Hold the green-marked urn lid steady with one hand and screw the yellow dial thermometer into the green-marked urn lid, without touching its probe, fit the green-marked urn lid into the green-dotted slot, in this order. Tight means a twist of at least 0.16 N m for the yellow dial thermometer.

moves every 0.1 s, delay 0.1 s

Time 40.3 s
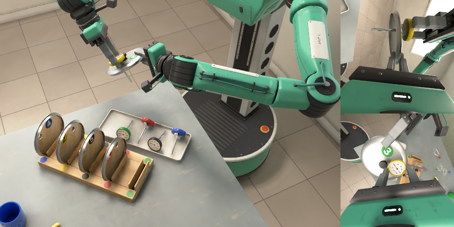C551 R463699466549582471498468405052e437643575 L479700473437535569473407523011e606690424

R503499501522536487500
R502498501519531489492
R502498501516525491500
R502499501513520493492
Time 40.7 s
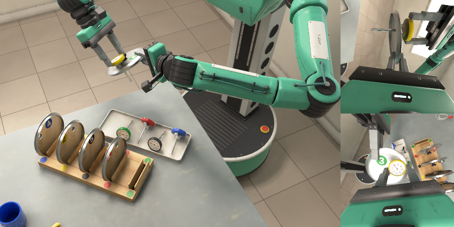C551 R463699466550582471443505418052e440636574 L479700473437535569473407523011e606690424

R502499501509515494500
R502499501507512496500
R502499502506510497500
R502499501505509497500
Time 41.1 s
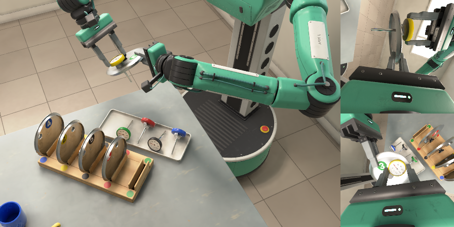C551 R463699466549582471426523437051e442633573 L479700473437536569473407523011e606690424

R502499501504507497500
R502499501503506498500
hold
R502498501500501500500
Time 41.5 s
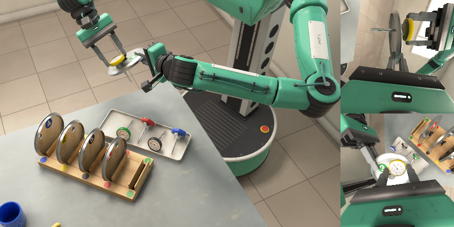C551 R463699466549582471420530448051e443631573 L479700473437536569473407524011e606690424

hold
hold
R502499501505509496500
R502499501511518493500
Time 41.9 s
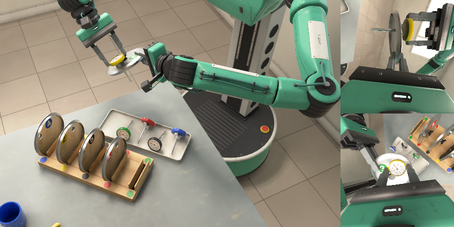C551 R463699466549582471419531450051e443631573 L479700473437535569473407524011e606690424

R502499501511518494500
R502499501509514495500
R502499501506511496500
R501499501504507498500
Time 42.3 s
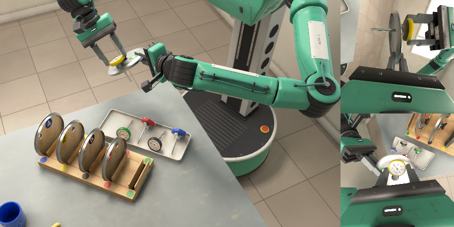C551 R463699466550582471413544477051e445628572 L480700473437535569473407523011e606690424

R501499501502503499500
hold
hold
R502499501505509497500
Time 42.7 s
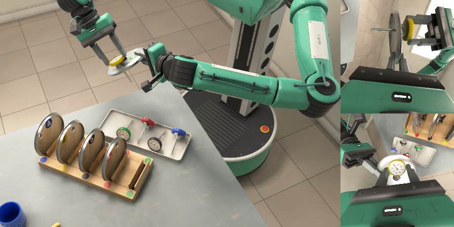C551 R463699466550582471413547485051e445628572 L479700473437535569473407523011e606690424

R502499501511518494500
R502499501511519494500
R502499501509515495500e508493492
R502499501507511496500e512490490
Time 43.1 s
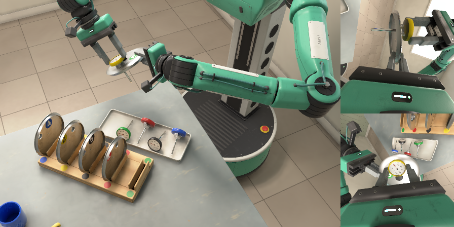C551 R463699466550582471416554509051e447625571 L479700473437535569473406523011e606690424

R502499501505508498500e513489489
R502499501503504499500
hold
hold
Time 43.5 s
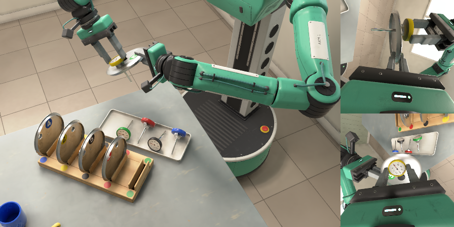C551 R463699466550582471420556523051e451621569 L480700473437535570473406523011e606690424

R501499501500500500515
hold
hold
hold
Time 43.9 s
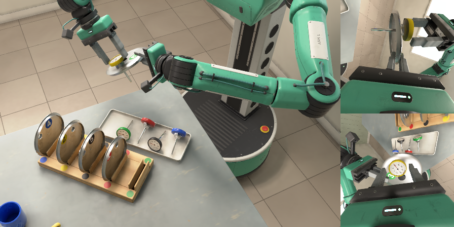C551 R463699466550582471421556523066e451621569 L479700473437536569473407523011e605690424

R500498502
R497494503
R494489506500500500508
R488481511
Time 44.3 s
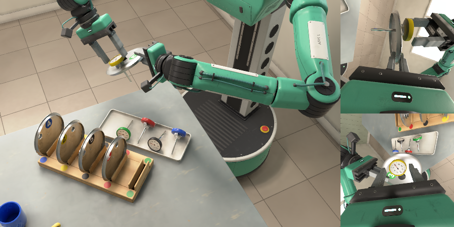C551 R462697466550582471421556523068e451620569 L479700473437536569473407523011e605690424

R483475516500500500505 L500498500499500500500
R478474525 L500499492497499497500
R474475532499500500505 L501500482494497494500
R472477539 L501501468489495489500
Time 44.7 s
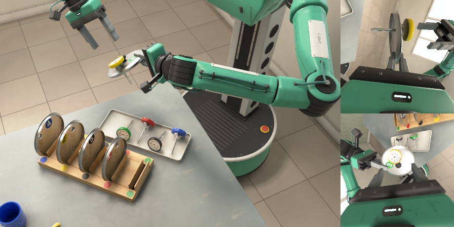C551 R454687474550582471421556523085e450617576 L479701470438540567469409526011e605688424

R472479542500500500504 L501500456485494484500
R472481542e495494529 L501500447482494482500
R475483538 L502500443481493481500
R481487529 L503500440481492480500
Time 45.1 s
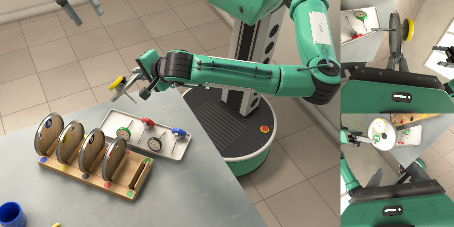C551 R441679492550582470421557523088e447613593 L480701449446568550446427541011e603674423

R488491520e494506513 L504500440481492480500e472464506
R494495510e493509506 L504500441481492480500
R498498504500500500503e494508500 L504501444481493481500
Re496505497 L504508455485495485500
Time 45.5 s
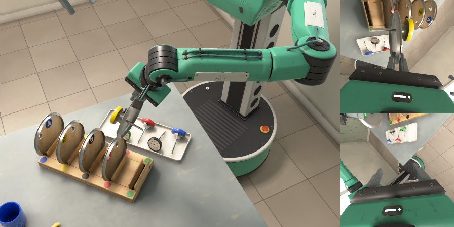C551 R436675499550582470421557523088e445614601 L481702423467592522422461548011e593659425

L504518468489496489500
L503529483493497494500
L502537494497499498500
L501538499
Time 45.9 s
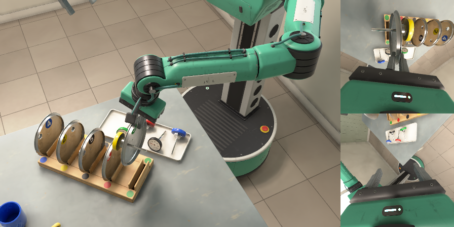C551 R436676499550582470421557523091e444615601 L482712411480598508415479548011e584656427

L501535501
L501528502e495513500
L501521501
L501512501
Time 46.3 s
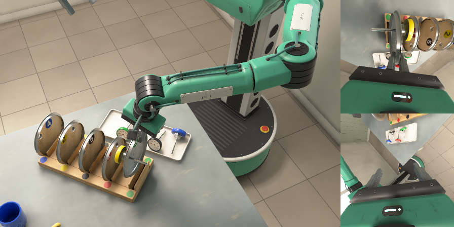C551 R436676499550582470421557523091e444615601 L482727410481598508415479548011e584664427

L501507501
hold
hold
L501498501
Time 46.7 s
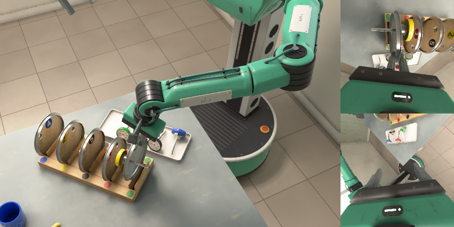C551 R436675499550582470421557523091e444615601 L482730410481598508415479548011e583666427

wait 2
L502500500
L503501500
L503502500
L503503499500499501500
L502504500
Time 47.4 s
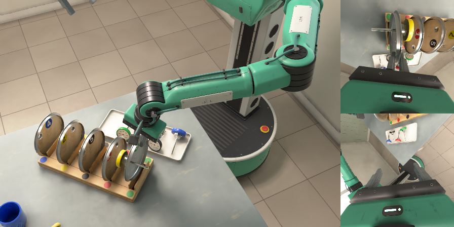C551 R436675499550582470421557523091e444615601 L483731410481598508415479548011e584666426

L501504501
L501503501
L501503501
L501503501
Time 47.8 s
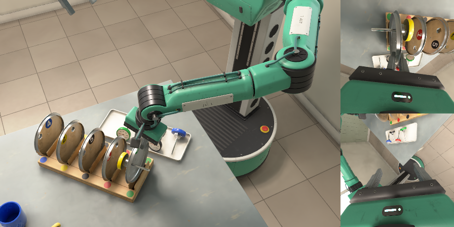C551 R436675499550582470421557523091e444615601 L483734410480598508415479548011e584668426

L501504501
L501504500
L501504500
L501504501
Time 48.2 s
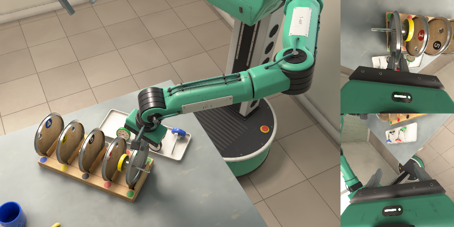C551 R436675499550582470421557523091e444615601 L483736410480598508415479548011e584669426

L501504501
L501503501
L501503501
L500503501
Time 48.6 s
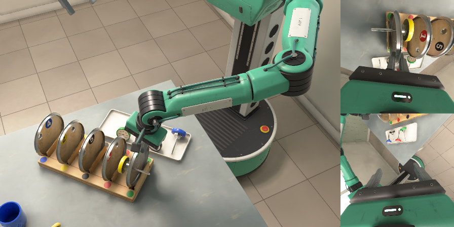C551 R436675499550582470421557523091e444615601 L483739410480598508415479548011e584670426

L500504501
L501504501
L502504501
L502504501
